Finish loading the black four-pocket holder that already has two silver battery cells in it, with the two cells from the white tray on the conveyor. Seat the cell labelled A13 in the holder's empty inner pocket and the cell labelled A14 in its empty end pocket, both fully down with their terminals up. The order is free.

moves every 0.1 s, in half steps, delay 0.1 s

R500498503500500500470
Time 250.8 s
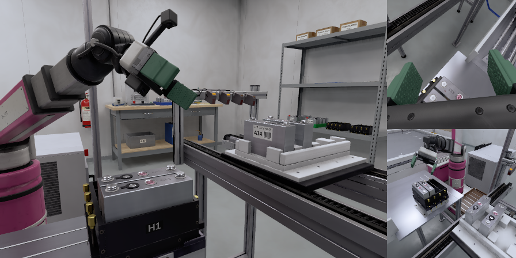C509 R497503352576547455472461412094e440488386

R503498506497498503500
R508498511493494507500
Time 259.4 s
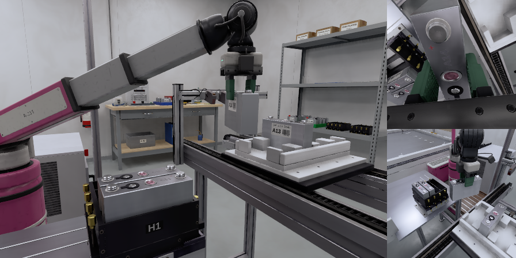C509 R532508400500600500599500513040e509467406

R433492474500538500500
R433494474500538500500
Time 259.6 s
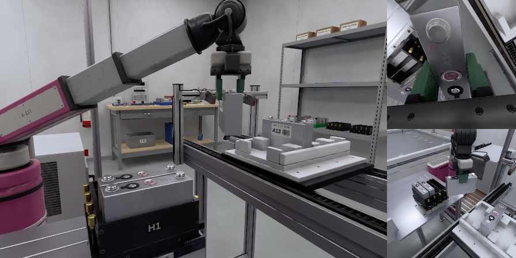C509 R522508396500600500600500495040e502468403

R434494475500538500500
R437494475500538500500
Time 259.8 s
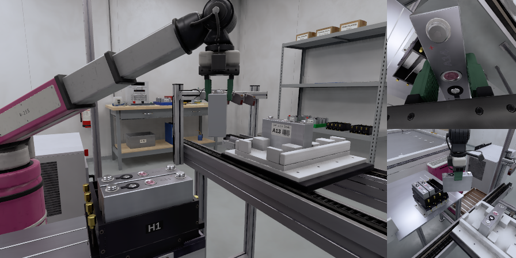C509 R516509393500600500598500481040e495468401

R440494475499538499500
R438494476499538499500
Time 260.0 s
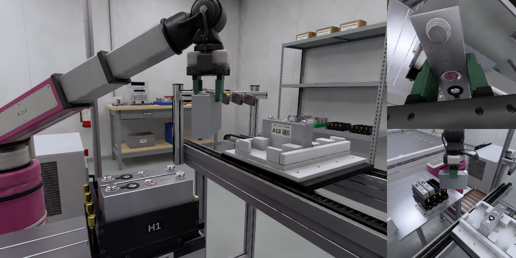C509 R509509390501600500595500468040e488469398

R437494475499538499500
R437494475500538500500
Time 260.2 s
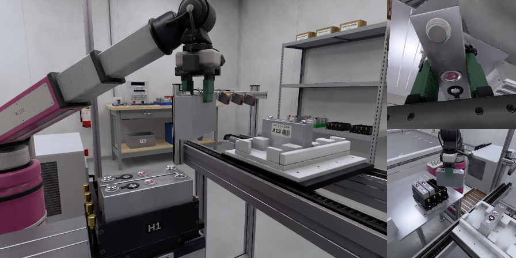C509 R504509388501600500591499458040e482469396

R437496475500538500500
R437496475500538500500
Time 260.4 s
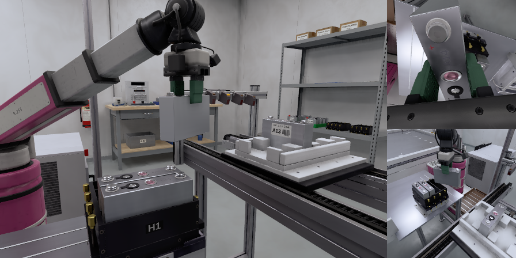C509 R496510384501600500582499442040e476470394

R433496474500538500500
R424496471500538500500
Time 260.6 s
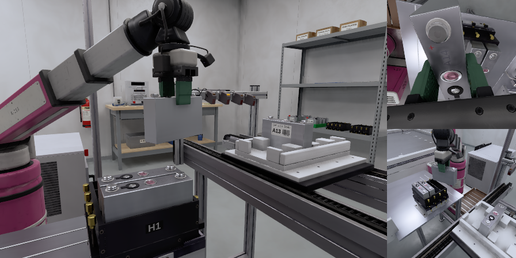C509 R491510382501600500575499434040e470471392

R414500466499536499500
R410506465499532499500
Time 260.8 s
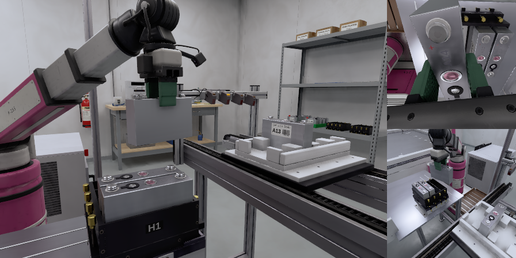C509 R484511379501600500565499424040e462471389

R424518471500526500500
R447532479501518501500
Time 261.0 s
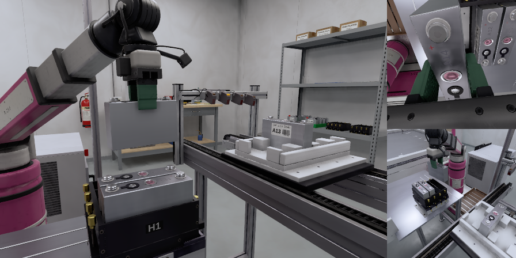C509 R472513374502600499554498416040e453473386

R472542488500508503500
R487546496
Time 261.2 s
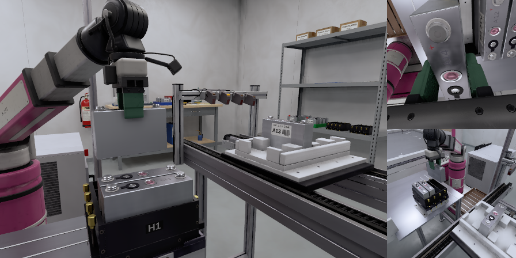C509 R467518372501600500549499413040e448477384

R499542501
R500532503501500501500
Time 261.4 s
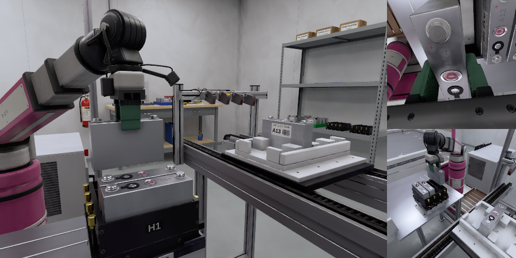C509 R467524371501600499549499413040e446482383

R500514503
hold
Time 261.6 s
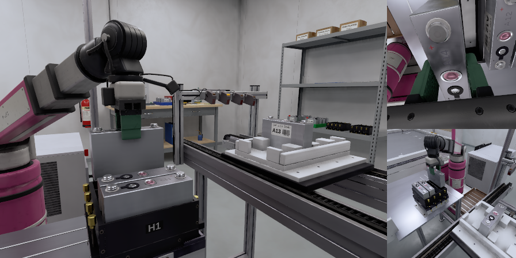C509 R467528371500600500548500413040e446486383

hold
hold
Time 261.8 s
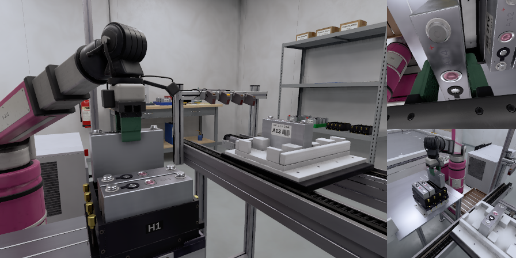C509 R467528371500600500549500413040e446487383

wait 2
R501490504
hold
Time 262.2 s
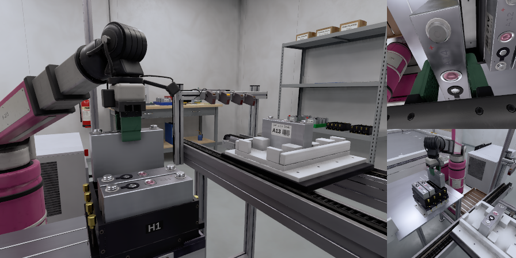C509 R467528371500600500549500413040e446487383

R500490503
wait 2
R500492503
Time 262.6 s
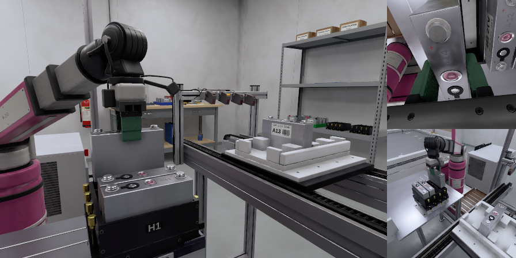C509 R467528371500600500549500413040e447487383

R501496501500502500500
R501500501
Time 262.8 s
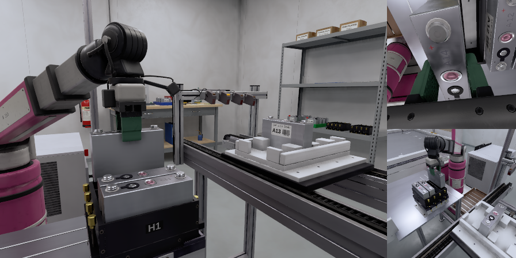C509 R467528371500600500548500413040e446487383

R501502501
R500504503
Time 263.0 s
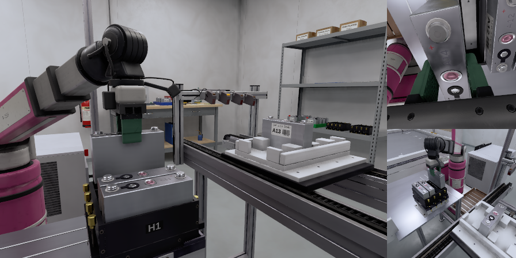C509 R467529371500600500548500412040e447488383

R500508503
R500522503
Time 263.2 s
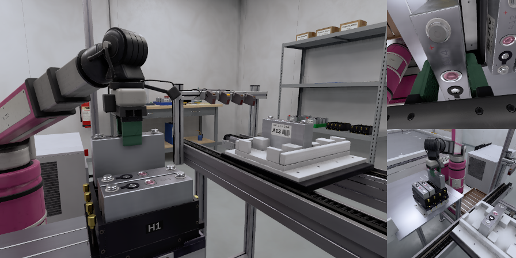C509 R467531371500600500548500412040e447489383

R500538503
R500544503
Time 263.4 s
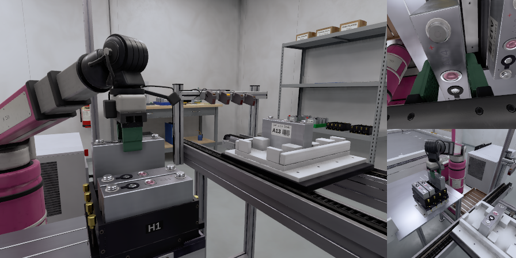C509 R467535371500600500548500412040e447492383

R499542501
R499530501
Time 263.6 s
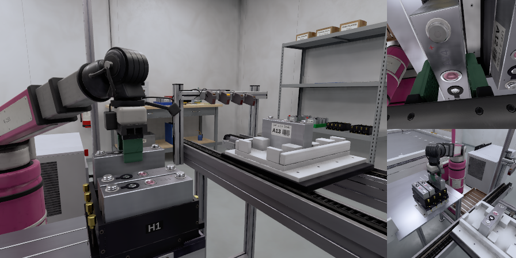C509 R467541371500600500548500412040e446497384

R500516503
R500500503
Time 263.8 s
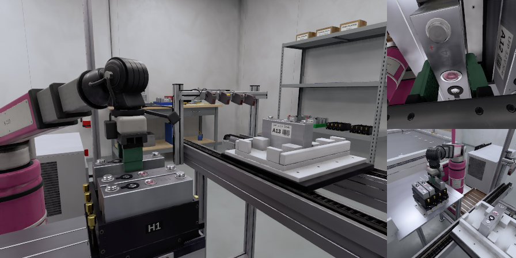C509 R467545371500600500548500412040e446501384

hold
hold
R501500501499500499520
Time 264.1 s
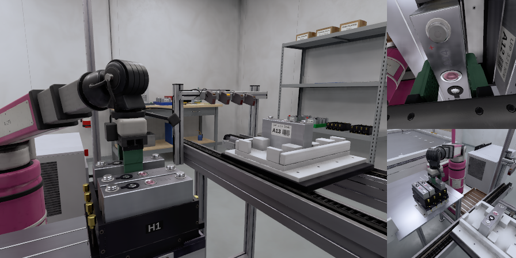C509 R467545371500600500548500412040e446502384

hold
hold
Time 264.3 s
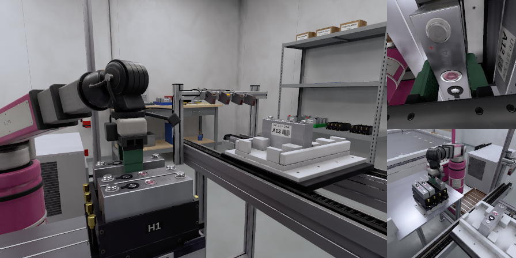C509 R467545372500600500548500412040e446502384

hold
R499498501
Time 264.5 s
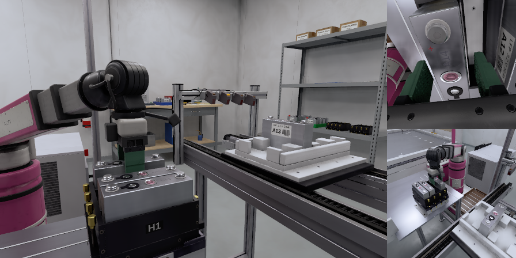C509 R467545371500600500548500412060e446502384

hold
hold
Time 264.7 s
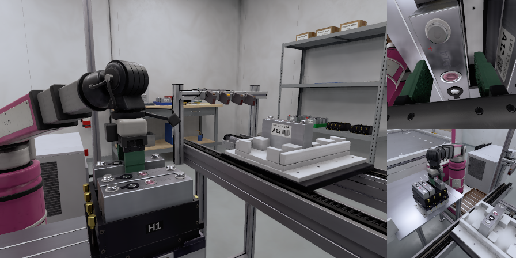C509 R467545371500600500548500412060e446502384

hold
R500488503
R500480503
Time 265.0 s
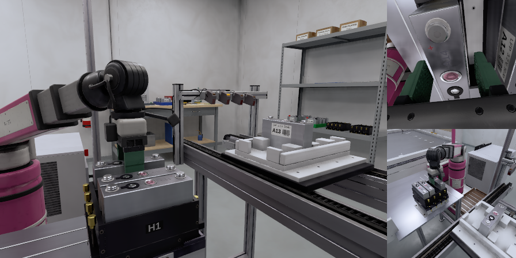C509 R467545371501600500548500412060e446502384

R501468501
R501458501
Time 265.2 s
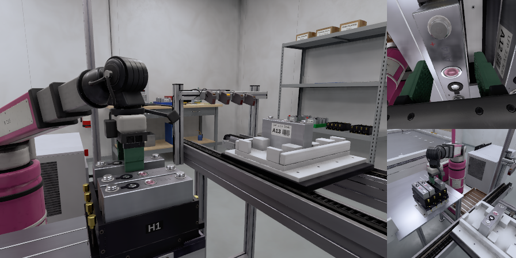C509 R467543372501600500548499412060e446501384

R508442506499496499500
R518430510497492494504
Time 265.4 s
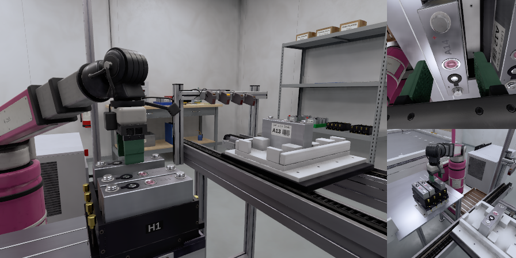C509 R467539371501600500548499412060e446497384

R532440516496486487500
R546458522493482482500
